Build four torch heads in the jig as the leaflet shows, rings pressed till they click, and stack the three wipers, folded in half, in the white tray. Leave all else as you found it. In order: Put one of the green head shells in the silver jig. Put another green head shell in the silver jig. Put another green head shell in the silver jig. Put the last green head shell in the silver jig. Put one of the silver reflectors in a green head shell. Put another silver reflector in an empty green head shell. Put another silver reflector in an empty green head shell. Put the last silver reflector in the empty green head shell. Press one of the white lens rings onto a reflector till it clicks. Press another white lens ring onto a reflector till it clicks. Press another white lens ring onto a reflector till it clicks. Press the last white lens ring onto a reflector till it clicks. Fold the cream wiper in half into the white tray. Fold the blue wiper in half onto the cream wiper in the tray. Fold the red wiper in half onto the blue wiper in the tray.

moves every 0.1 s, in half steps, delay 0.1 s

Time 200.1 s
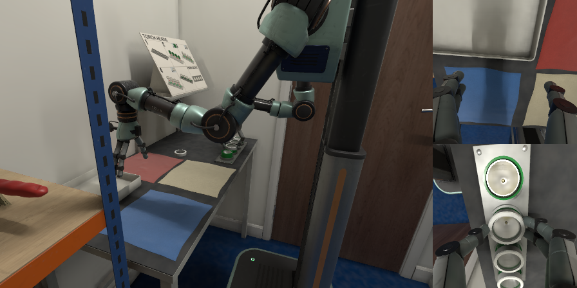C520 R524603532500600500407500536051t500467645i512536646m488536646e601548510 L432584430500600500532500595126t500575645i512426647m488426647e506540405

R501504498
R502504499
R502506499
hold
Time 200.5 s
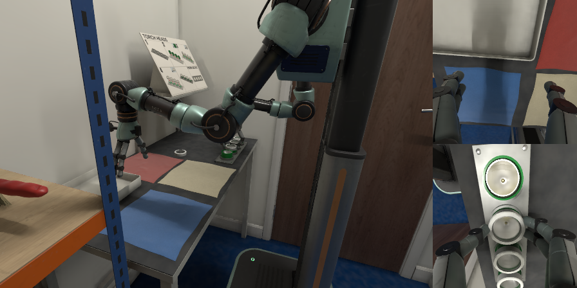C520 R524603532500600500407500536051t500468645i512536646m488536646e601548510 L433584430500600500532500595126t500575645i512426647m488426647e506540405

R502508501
R502510501
R502512499
R502514499
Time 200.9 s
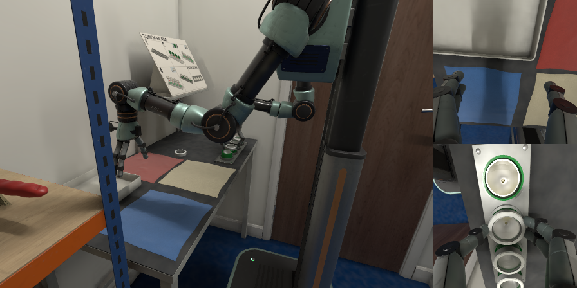C520 R524604532500600500407500536051t500468645i512536646m488536646e601548510 L433584429500600500532500595126t500575645i512426647m488426647e506540405

R502514501
R502516501
hold
R502516499
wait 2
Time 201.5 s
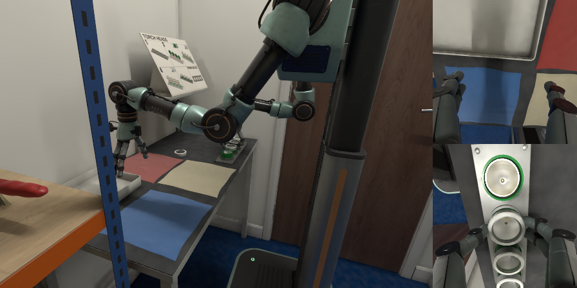C520 R524604532499600501407499536051t500467645i512536646m488536646e600549510 L433584429500600500532500595126t500575645i512426647m488426647e506540405

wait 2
Rt500525492i500481496m500480496
Rt500522494i500483497m500483497
R502512499t500519495i500485498m500484498
R504508499t500518496i500486498m500486498
R504506499t500517496i500487498m500487498
R504502499t500516496i500488498
R504498499t500516497m500488499
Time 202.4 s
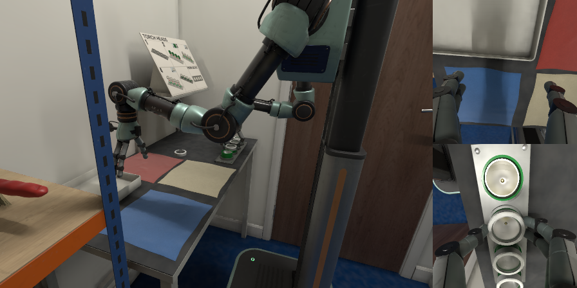C520 R524604532499600500407499536052t500467645i512536646m488536646e601549510 L432584430500600500532500595126t500575645i512426647m488426647e506540405

R502496499t500515497
R502494499
R502492499i500489499m500488498
R502492501
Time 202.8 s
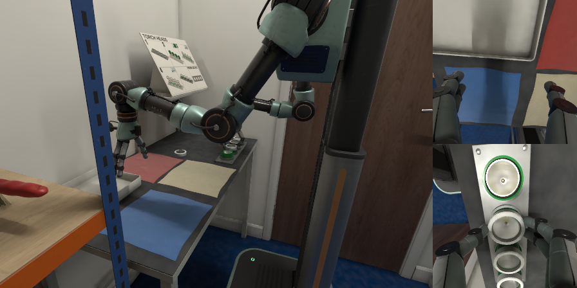C520 R524603532500600500407500536053t500467645i512536646m488537647e601549510 L432584430500600500532500595126t500575645i512426647m488426647e506540405

Rt500515497
hold
hold
Rm500489498
hold
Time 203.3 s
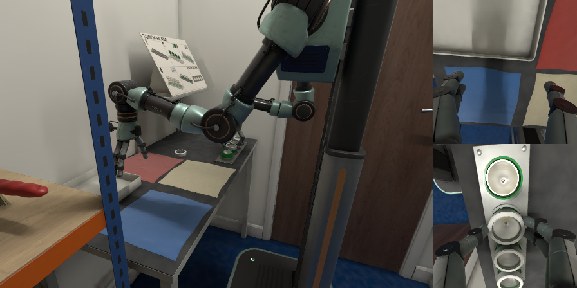C520 R524603532500600500407500536053t500467645i512536647m488537647e601548510 L432584430500600500532500595126t500575645i512426647m488426647e506540405

R501500498
R501502498
R502504499
hold
R502502499
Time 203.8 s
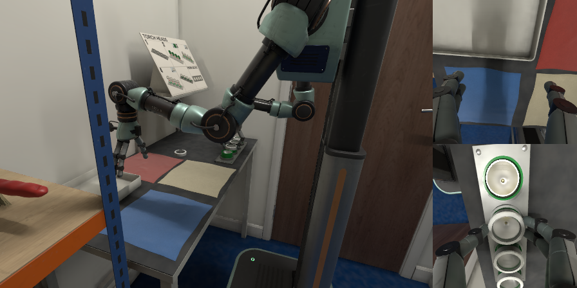C520 R524603532500600500407500536053t500467645i512536647m488537647e601548510 L432584430500600500532500595126t500575645i512426647m488426647e506540405

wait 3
Rt500507498i500494499m500494499
Rt500499500i500499500m500499500
Rt500498500i500502500m500501500
Rt500498500i500503500m500503500
Rt500497500i500504500m500504500
Rt500490500i500508500m500509500
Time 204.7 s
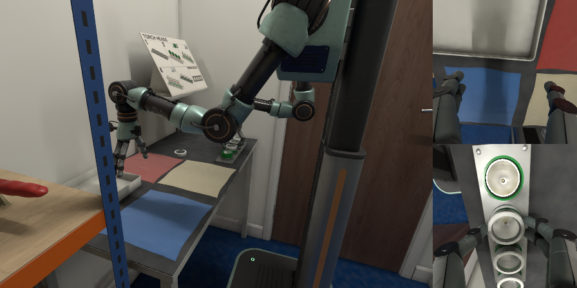C520 R524604532500600500407500536057t500464645i512538647m488538647e601548510 L432584430500600500532500595126t500575645i512426647m488426647e506540405

Rt500487500i500510500m500510500
Ri500507500m500507500
hold
Rt500498500
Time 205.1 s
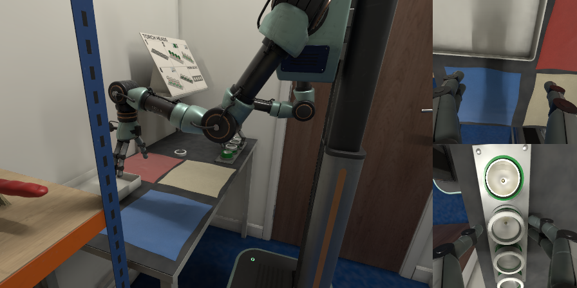C520 R524604532500600500407500536077t500453645i512547647m488547647e601548510 L432584430500600500532500595126t500575645i512426647m488426647e506540405

hold
hold
R500494500
R500490500
R500482500
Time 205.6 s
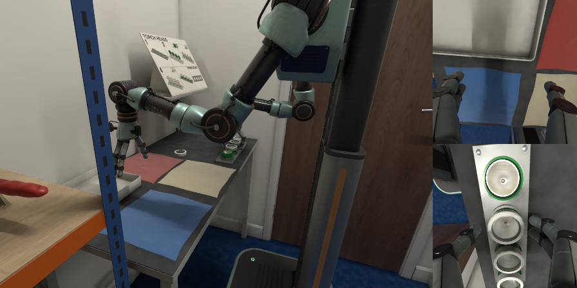C520 R524603532500600500407500536079t500451645i512547647m488548647e601549510 L432584430500600500532500595126t500575645i512426647m488426647e506540405

R496476499500502500500
R487474501498508501500
R477478500498514501500
R465486501497520503500
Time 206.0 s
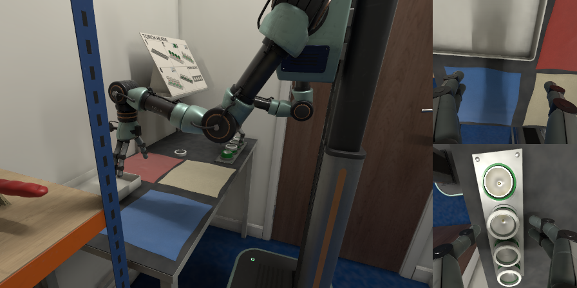C520 R522598532499600499408500540079t500451645i512547647m488548647e599549511 L433584430500600500532500595126t500575645i512426647m488426647e506540405

R456492501495526503500
R449496503495530505500
R448498502495530505500
R448498501495530505500
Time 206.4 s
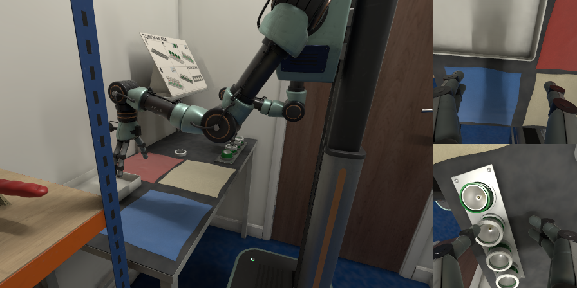C520 R512597533496600496418499558079t500451645i512547647m488548647e591550512 L432584430500600500532500595126t500575645i512426647m488426647e506540405

R450498501495530505500
R449498503495532505500
R450498501497530505500
R449498499496530507500
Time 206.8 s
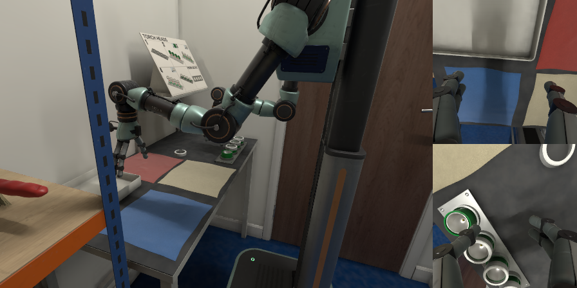C520 R500597533492599493434500575079t500451645i512547647m488548647e581550513 L432584430500600500532500595126t500575645i512426647m488426647e507540405

R453500498496530507500
R457502497498532506500
R458504493498532506500
R461506492500530508500
